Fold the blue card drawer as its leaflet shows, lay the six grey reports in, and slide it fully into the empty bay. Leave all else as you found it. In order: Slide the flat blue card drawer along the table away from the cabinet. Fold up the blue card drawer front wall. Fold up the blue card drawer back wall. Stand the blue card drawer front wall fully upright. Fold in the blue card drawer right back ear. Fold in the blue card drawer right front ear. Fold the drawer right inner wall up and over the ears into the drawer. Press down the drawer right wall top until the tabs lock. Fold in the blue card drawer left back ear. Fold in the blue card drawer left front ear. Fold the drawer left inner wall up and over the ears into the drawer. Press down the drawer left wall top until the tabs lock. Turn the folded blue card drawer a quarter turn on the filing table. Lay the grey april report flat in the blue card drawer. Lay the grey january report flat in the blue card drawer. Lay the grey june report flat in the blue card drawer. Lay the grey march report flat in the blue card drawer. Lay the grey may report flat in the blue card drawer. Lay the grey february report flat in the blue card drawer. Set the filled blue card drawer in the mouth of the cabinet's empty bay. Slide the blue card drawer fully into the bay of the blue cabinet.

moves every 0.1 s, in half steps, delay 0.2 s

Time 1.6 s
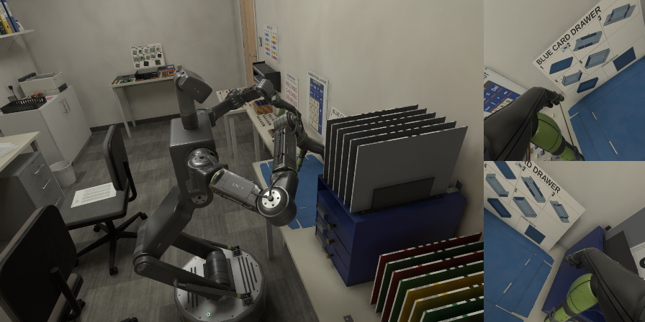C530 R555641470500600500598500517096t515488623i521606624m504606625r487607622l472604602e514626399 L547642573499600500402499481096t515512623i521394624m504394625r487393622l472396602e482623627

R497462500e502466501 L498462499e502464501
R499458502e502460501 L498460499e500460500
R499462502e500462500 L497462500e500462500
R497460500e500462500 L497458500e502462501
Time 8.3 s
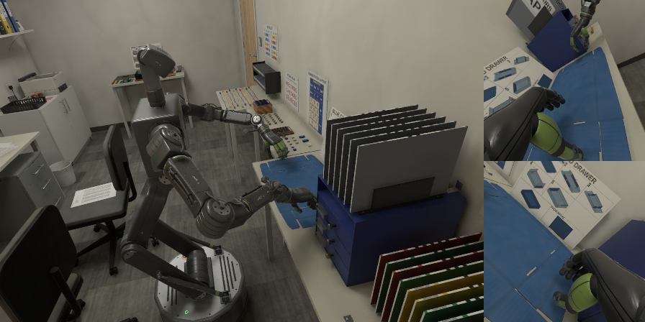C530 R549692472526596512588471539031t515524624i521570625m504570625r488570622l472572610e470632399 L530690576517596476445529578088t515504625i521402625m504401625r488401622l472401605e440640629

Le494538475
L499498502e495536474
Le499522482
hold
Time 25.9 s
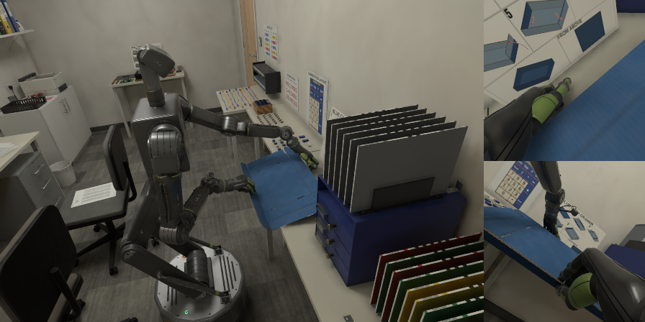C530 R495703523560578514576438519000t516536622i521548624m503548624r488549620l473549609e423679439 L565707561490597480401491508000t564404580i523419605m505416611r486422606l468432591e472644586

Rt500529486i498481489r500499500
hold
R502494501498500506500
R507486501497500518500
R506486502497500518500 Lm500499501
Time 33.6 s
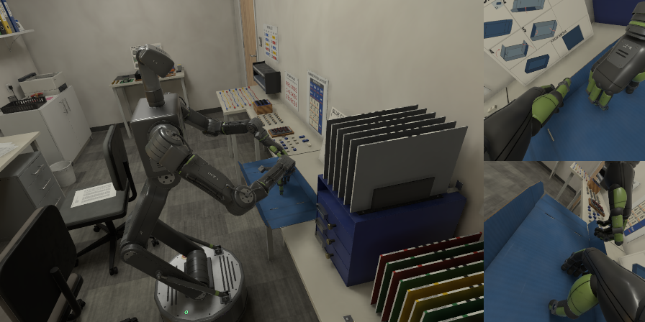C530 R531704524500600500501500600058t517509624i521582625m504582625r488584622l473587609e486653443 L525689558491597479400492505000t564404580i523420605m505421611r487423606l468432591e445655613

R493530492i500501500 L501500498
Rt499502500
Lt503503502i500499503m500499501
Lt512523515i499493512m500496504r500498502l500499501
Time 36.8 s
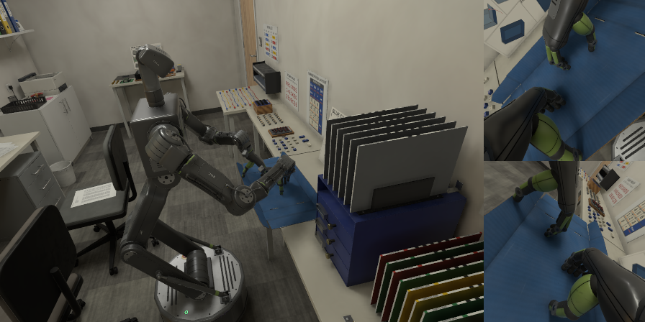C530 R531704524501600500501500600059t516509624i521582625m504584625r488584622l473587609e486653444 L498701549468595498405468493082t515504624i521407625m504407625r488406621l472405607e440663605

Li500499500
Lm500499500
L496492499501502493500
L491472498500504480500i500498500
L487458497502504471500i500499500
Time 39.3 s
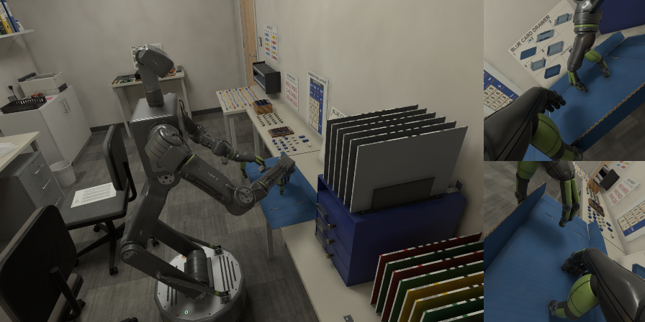C530 R531704524501600500501500600059t516508624i521582625m504584625r488584622l473587609e486654444 L501695549528596501404528496084t515505624i521406625m504406625r488406621l472405607e426663614

L537514508500500513500t500489502
L528512506501500508500t499488502
L519508505499500504500t499486502
L506504502498500509500t499484502
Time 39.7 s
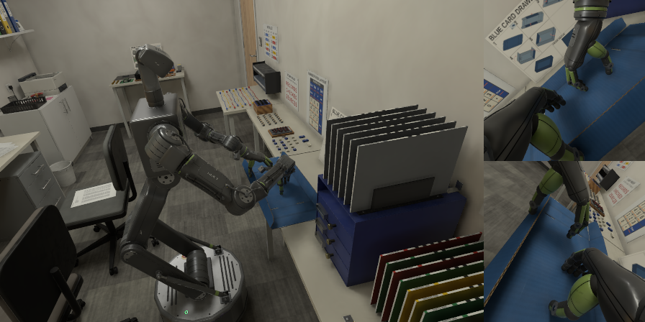C530 R531704524501600500501500600059t516508624i521582625m504584625r488584622l473587609e486653444 L509698551513599500401513496087t516508623i521406625m504406625r488406621l472405607e435661613

L494502498501500518500t499482502
L485504496500500526500t499483501
L481506495500500530500
L475508496500498530500
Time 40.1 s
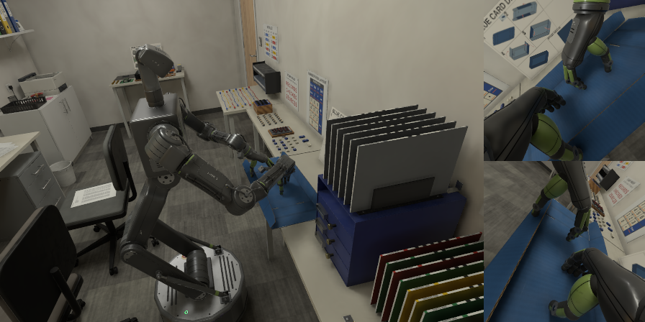C530 R531704524501600500501500600059t516508624i521582625m504584625r488584622l473587609e486653444 L509699551503600500400503497082t515503624i521406625m504406625r488406621l472405607e438660612

L472508496498494532500
L474512498498494532500t501495501
L482514497500496530500t501498501
L491512498500498520500t501500501
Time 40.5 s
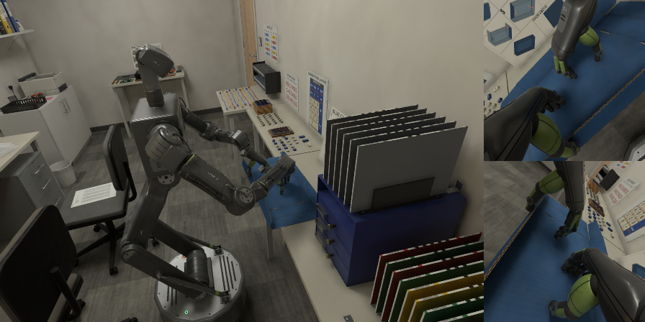C530 R531704524501600500501500600059t516508624i521582625m504584625r488584622l473587609e486653444 L502700550480598498402480495072t514493625i521406625m504406625r488406621l472405607e442660610

R495532491 Lt501502500
L497506500500500503500t501503500
Lt501503499
Lt500503499m500501500
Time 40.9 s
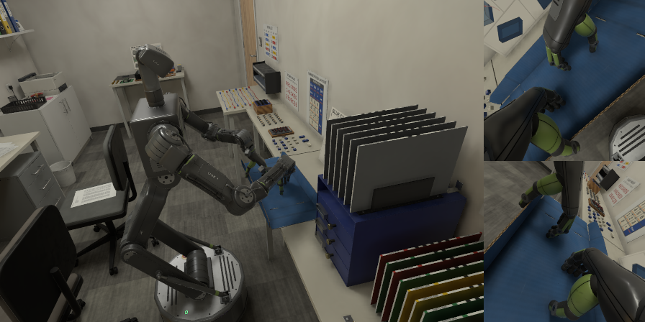C530 R531704524501600500501500600059t516508624i521582625m505584625r488584622l473587609e486653444 L499701549467594497406467493073t515494625i521406625m504406625r488406621l472405607e444660607

Lt500503499
Lt500503500
hold
Lt500501500
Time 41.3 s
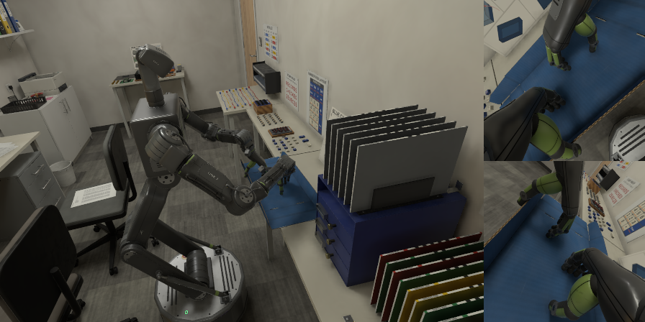C530 R531704524501600500501500600059t516508624i521582625m505584625r488584622l473587609e486653444 L499701549467594497406467493078t515499624i521406625m504406625r488406621l472405607e444660607

Li501501500
L497514500
L494524501t499499500
L493524499m500499500
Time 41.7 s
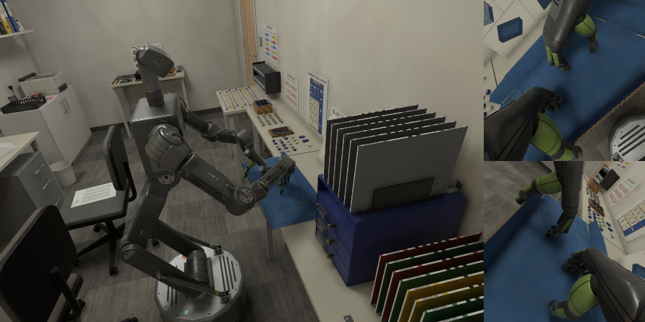C530 R531704524501600500501500600059t516508624i521582625m505584625r488584622l473587609e486653444 L499701549467594497406467493080t516501624i521406625m504406625r488406621l472405607e444660607

hold
Lt500497501m500498501
Li501498501m500497501
Lt500496501
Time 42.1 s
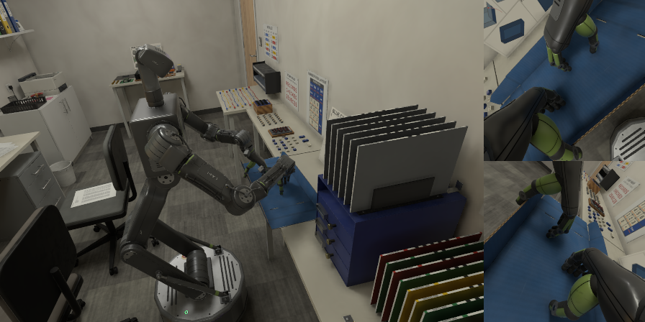C530 R531704524501600500501500600059t516509624i521582625m504584625r488584622l473587609e486653444 L500701549470595497405469493080t515503624i520407625m504408625r488406621l472405607e443660608

Li502498500
R503500500 Lt500496501m501496500
R500478497t499498501i500505501m500504501r500504500l499503499 L494524501t500496501i502498500
R496450495t499487501i500512501m499513501r500513501l499511497 Li502497500
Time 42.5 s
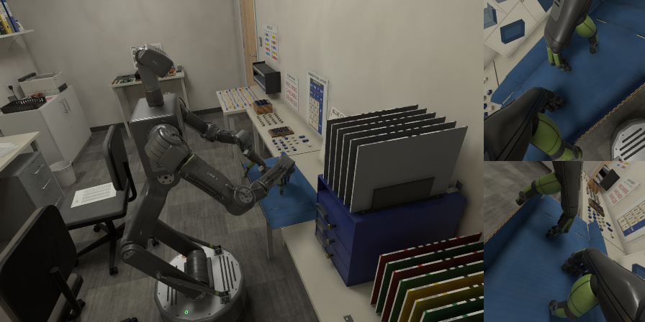C530 R530704524501600499501501600059t516509624i521583625m504584625r488584622l473587609e486653444 L500701549470595497405470493080t515502624i520407626m504407625r488406621l472405607e443660608

R504436488504506498500t500479499i500520499m500520500r500520500l499516494 Lt500495501
R518438483505514496500t500482498i500515499m500518500r500515499l500513494 Lt500494500i502494499m500494500
R537456478508522496500i500509499r500510499l500508496
R550478471509530495500i500504499 Li502494499
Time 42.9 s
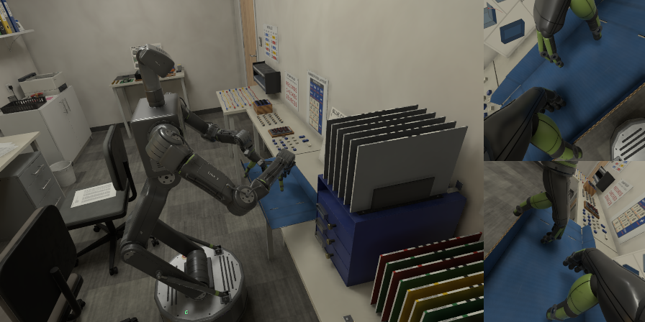C530 R531694523501600501504499600091t515494625i521599626m504600626r488600623l472600605e487651441 L500701549470595497405470493079t515502625i521408626m504407625r488406621l472405607e443660608

R557492466509534495500
R558492467511534493500 Li502494500m500494501
R556494467511534493500 Li502493500
R556494467511534493500
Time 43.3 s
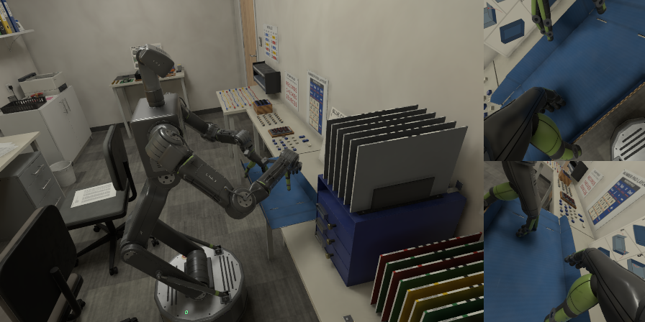C530 R543689516506600507526491596096t515488623i521606624m504607626r488607622l472605602e486650435 L500701549470595497405469493077t515500624i521408625m504407625r488406621l472405607e443660608

R557492468511534493500 Li503492499m499494501
R557492468511534493500 Lm499493501
R558494467511536493500 Lt500498501
R557494468511536493500 Li503491499
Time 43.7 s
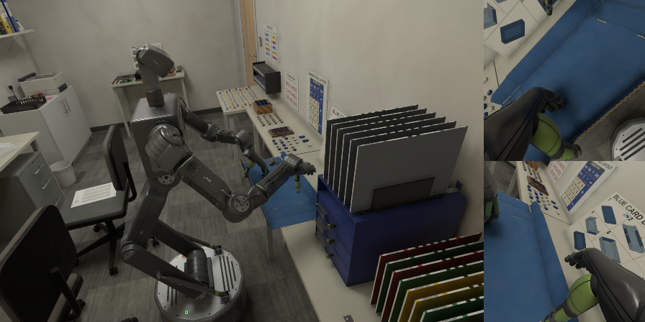C530 R555687509514598513549482585096t515488623i521606624m504607626r488607622l472605602e484651432 L500701549470595497405470493077t515499624i521408626m504407625r488406621l472405607e443660608

R556492470509534492500 Li503491498m499493500
R556492470509534492500 Lt500498500
R556494470511534493500 Li503491498m499493500
R557494468511534493500 Li503491498
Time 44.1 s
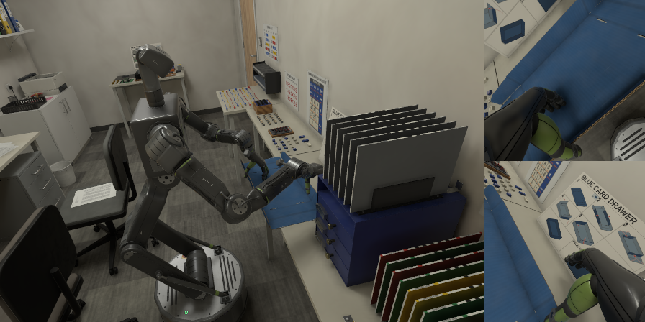C530 R568685502524596515569473567096t515488623i521606624m504607626r488607622l472605602e483653432 L500701549470595497405470493078t515500625i521407626m504406625r488406621l472405607e443660608

R556492470509534492500
R556494470509534492500 Li503491499
R547510475508530493500 Lt500499501
R532530482506522495500 Lm499492501
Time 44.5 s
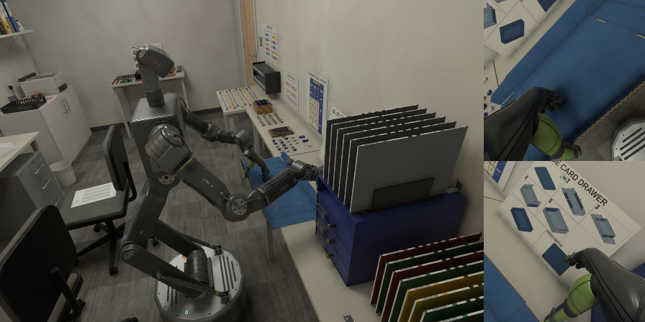C530 R581683495533593515582464545096t515488623i521606624m504607626r488607622l472605602e482655436 L500701549470595497405470493078t515500624i521406625m504406625r488406621l472405607e443660608

R516556489502512497500
R501572496
R479548491 Li501498500m500498501r500506500l500505502
R458506483 Lt501493501i500503501m500502501
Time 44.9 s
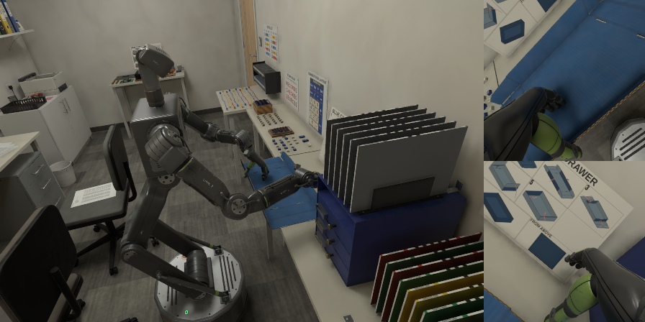C530 R587692491538591514586460531096t515488623i521606624m504607626r488607622l472605602e481658442 L500701549470595497405470493080t515501625i521406625m504406625r488406621l472405607e443660608

R448484482 Li500504500m500502500
R443480492 Ll500501500
R444480504
R445480516 Lt500493500i500504500m500501500r500502500l500501500
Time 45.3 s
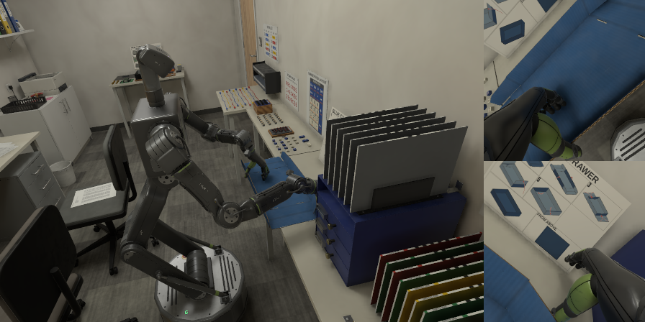C530 R578694488538591514586459532096t515488623i521606624m504607626r488607622l472605602e474663437 L500701549470595497405470493076t515500625i521409625m504409625r488412621l472410609e443660608

R448484528500500500500e471516498 Lm500501500
R453486537t500499500e477516510 Lt500496500i500503501
R460488545e483518522 Lt500499500i500502501
R470490552e490516533 Lt500501500i500501501l499497499
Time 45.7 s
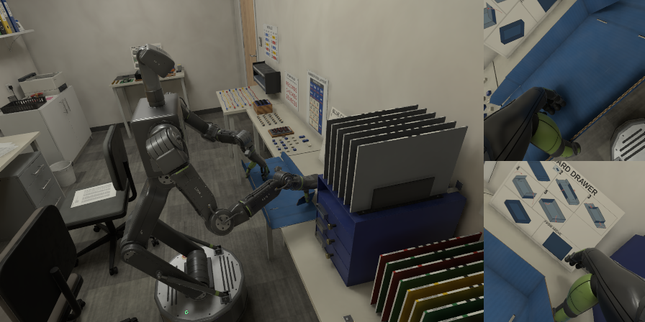C530 R566690492539591514586459532096t515488623i521606624m504607626r488607622l472605602e466667435 L501702549470595497405470493071t515496625i521410625m504410625r488413621l473415610e443660608

R479496560t501500500e497514540 Lt500502500m500499501
R489500560 Lt500502500i501500501
R499502560 Li501500500
R509502557 Lt500501500
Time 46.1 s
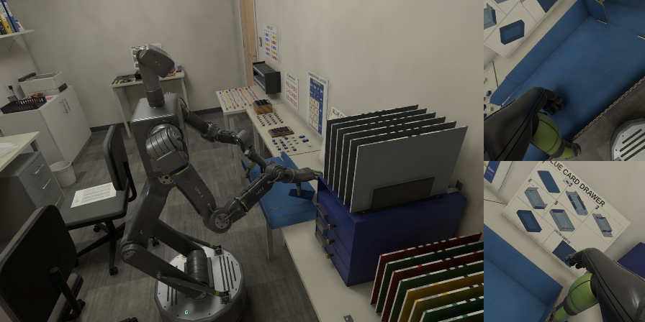C530 R560689504538591514586459532096t515487623i521606624m504607626r488607622l472605602e464670441 L501702549470595496405470493073t515498625i520409625m504410625r488413621l473416610e443660608

R506470538 Lm500499500
R497430510
R473432482501492498500
R447462464500482500500
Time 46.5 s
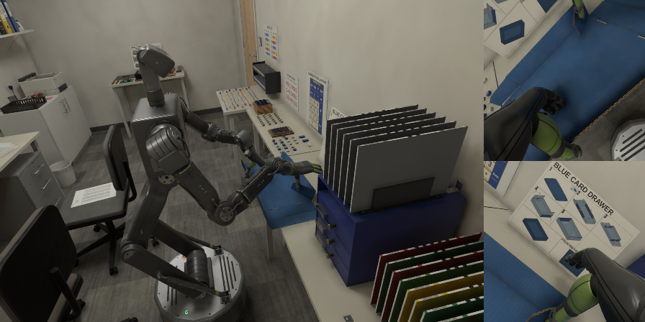C530 R562685514538591514586460532096t515487623i521606624m504607626r488607622l472605602e467671451 L501702549470595496405470493075t515500625i521410625m504410625r488413621l473416611e443660608

R427488451502476501500
R416500445502472501500
R411508441500472500500
R411510441500472500500
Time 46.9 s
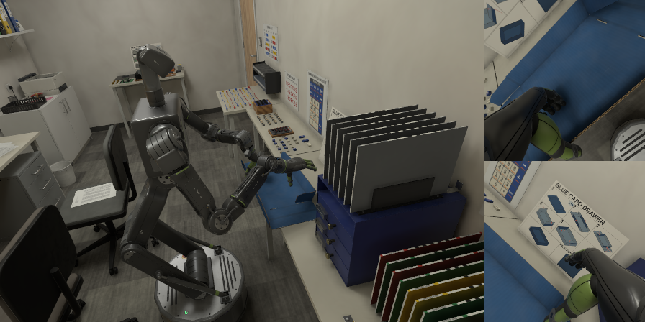C530 R549678506536591519580459543096t515487623i521606624m504607626r488607622l472605602e464670438 L500702549470595497405470493076t515500625i521409625m504410625r488413621l473416611e443660608

R411510441500470500500
R410508440500470500500
R411508441500472503500
R413510443500472503500
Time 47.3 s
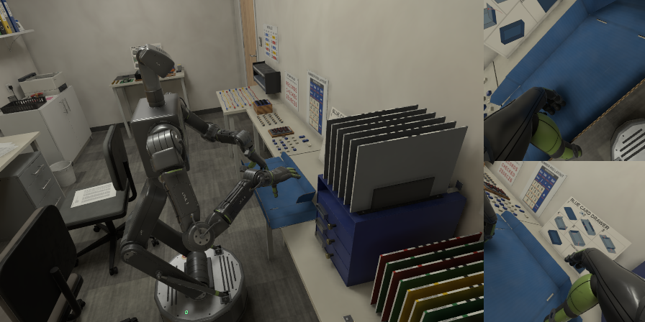C530 R529680494532591526569459560096t515487623i521606624m504607626r488607622l472605602e451663414 L500702549470595497405470493076t515500625i521409625m504410625r488413621l473416610e443660608

R427522454500476500500
R444538464500480500500
R470558480500488503500
R496574495
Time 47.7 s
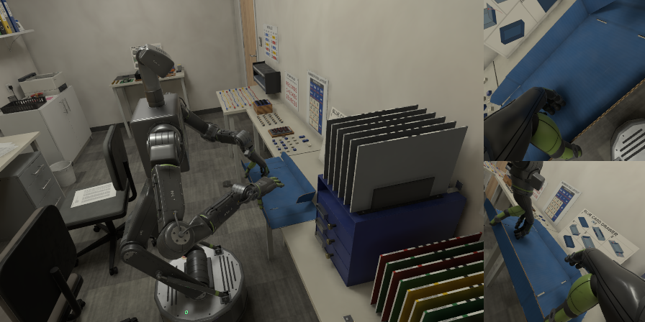C530 R512684483526591532556459572096t515487623i521606624m504607626r488607622l472605602e442643392 L500702549470595497405470493076t515500625i520409625m504410625r488413621l473415610e443660608

R526552502500506500500
R553512500500514500500
R564490506499516502500
R565486517497518500500
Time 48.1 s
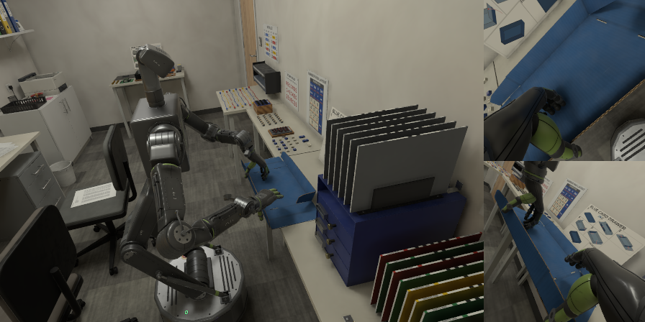C530 R513695482525591532556459572096t516487623i521606624m504607626r488607622l472605602e442642392 L500702549470595497405470493076t515501625i520409625m504410625r488413621l473415610e443660608

R558488530500518500500
R551488539500518500500t499501500
R540488546498518499500
R530490553498520499500
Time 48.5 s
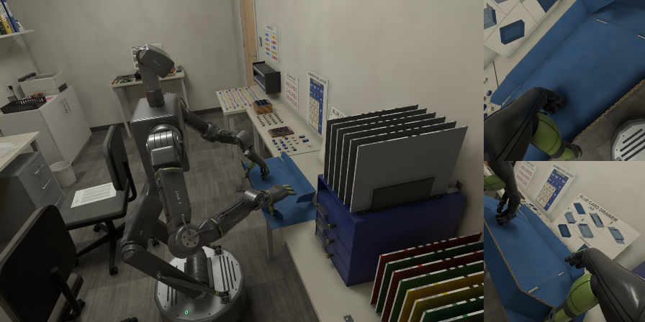C530 R527693486529591529566459564096t516487623i521606624m504607626r488607622l472605602e445654401 L500702549470595497405470493076t515501625i520409625m504410625r488413621l473415610e443660608

R518494559500520500500t500502501
R505494559501518498500t500502501
R492496557500518497500
R478500554498518499500
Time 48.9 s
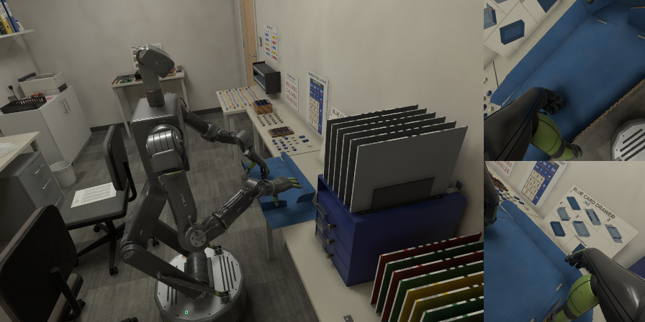C530 R533692497532592524574460553096t514487623i521606624m504607626r488607622l472605602e446668419 L500702549470595497405470493076t515501625i520409625m504410625r488413621l473415610e443660608

R466504547500518500500t501501500
R461504538500518500500
R472502524500512500500
R488500509t501499499
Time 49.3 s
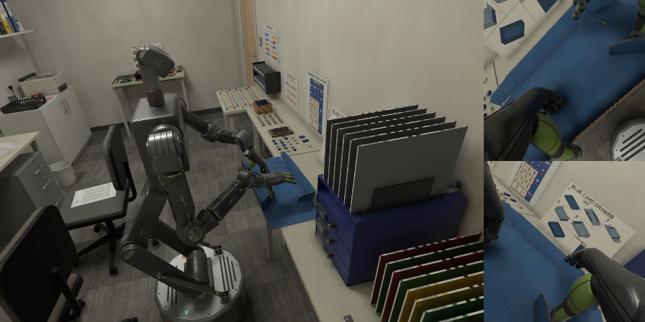C530 R528692508536591520581459543096t515489623i521606624m504607626r488607622l472605602e439677437 L500702549470595497405470493076t515501625i521409625m504410625r488413621l473415610e443660608

Rt501498499
hold
hold
Rt500501500
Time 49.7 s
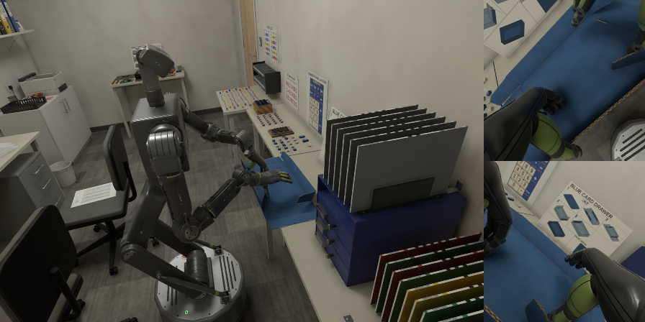C530 R525692510537591518582459540096t516489623i521606624m504607626r488607622l472605602e434679443 L500702549470595497405470493076t515501625i521409625m504410625r488413621l473414610e443660608

hold
R500500500t500502501
Rt500503501
R496490499498496503500t500511503i500491502m500490500r500491500l501493504
R486470495493484509500t500509501i500488501m500488499r500488500l501491505
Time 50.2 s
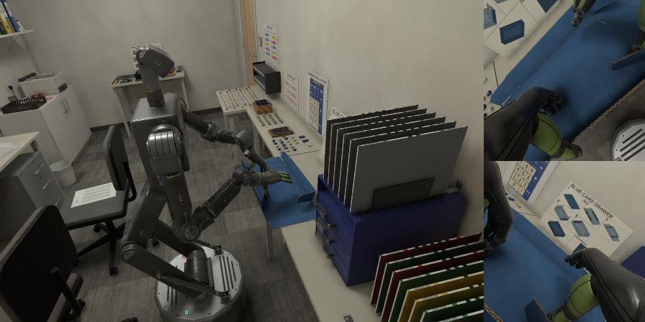C530 R525693510537591518582459540096t515490623i521606624m504607626r488607622l472605602e434679442 L500702549470595497405470493076t515501625i521409625m504410625r488413621l473414610e443660608

R481458485490474513500t500514501i500487501m500489500r500489500l501491504
R482466474490468513500i500490500m500488500r500489500l500490504
R488480463491466511500t500504500i500498500m500497500r500494500l500494502
R493494454493466509500t500511500i500494500m500495500r500493500l500495502
